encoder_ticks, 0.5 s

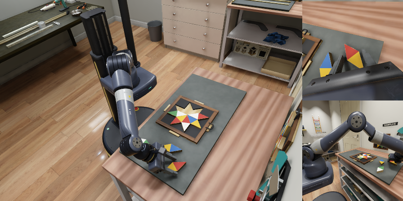R joints 33 67 46 -132 -66 -99, 689 -230 40, 48 50 -72, 72 -70 0, 58. Torso joints 434. Base. Camera 997 -530 845, -58 43 -69, 67 74 -10
2426,2811,2568,549,1292,922,58,434,0,0,2048

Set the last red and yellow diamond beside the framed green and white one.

2427,2812,2571,553,1295,916,32,434,0,0,2048
